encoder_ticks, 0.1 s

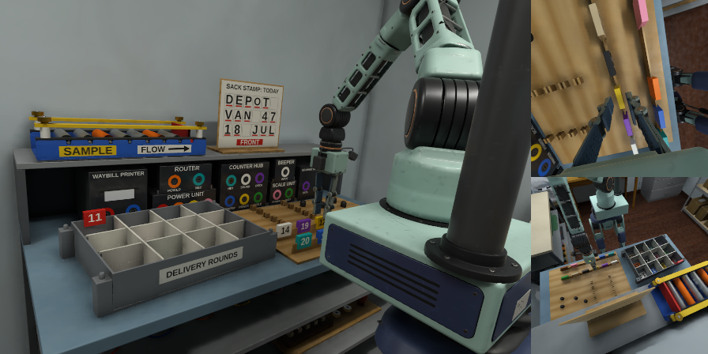R joints 53 45 30 107 -36 37 -90, 444 -239 859, 0 0 -100, -100 2 0, 30. Torso joints 392. Base. Camera -196 522 1171, 75 -62 -23, -62 -78 9
2656,2564,2390,3263,1637,2474,1024,30,392,0,0,2048

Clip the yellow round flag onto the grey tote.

2641,2583,2374,3256,1626,2464,1035,27,392,0,0,2048
